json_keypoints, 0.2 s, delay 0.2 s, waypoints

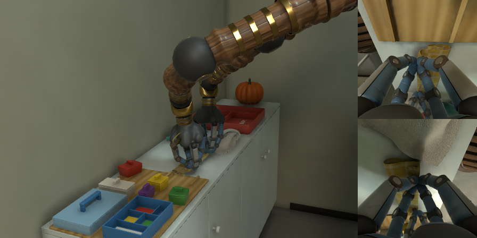R 631 -84 794, -5 19 -98, -70 69 17, 0, tips 0 -10 179, 13 2 180, 1 8 180, -11 0 181. L 628 87 793, -5 -19 -98, 70 70 -17, 1, tips 0 11 179, 12 -1 179, 1 -9 181, -9 1 183. Base. Camera 59 1326 1391, 43 -86 -29, -90 -44 -4
{"right": {"points": [637.7, -106.8, 911.5, 638.2, -91.3, 792.1, 624.1, -77.5, 795.5], "thumb": [0.0, -10.1, 179.2], "index": [13.5, 1.8, 179.7], "middle": [0.7, 8.3, 180.4], "ring": [-11.0, -0.2, 181.1]}, "left": {"points": [634.3, 109.8, 911.2, 635.7, 94.7, 791.7, 620.9, 80.0, 795.2], "thumb": [0.0, 11.3, 178.6], "index": [12.3, -1.0, 178.9], "middle": [0.6, -9.4, 180.7], "ring": [-9.1, 0.7, 182.9]}, "base": [0.0, 0.0, 0.000]}

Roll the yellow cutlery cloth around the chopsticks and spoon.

{"right": {"points": [645.9, -105.8, 902.2, 634.3, -92.3, 783.1, 620.3, -78.7, 787.7], "thumb": [0.0, -2.2, 174.8], "index": [0.7, 0.3, 172.9], "middle": [0.4, -5.3, 172.5], "ring": [4.8, 0.0, 172.0]}, "left": {"points": [641.6, 108.4, 901.7, 630.4, 94.0, 782.6, 616.7, 80.1, 787.3], "thumb": [0.0, 4.3, 174.3], "index": [0.9, 0.4, 172.6], "middle": [-0.3, 5.4, 172.0], "ring": [7.5, 0.3, 173.8]}, "base": [0.3, 1.0, 0.001]}
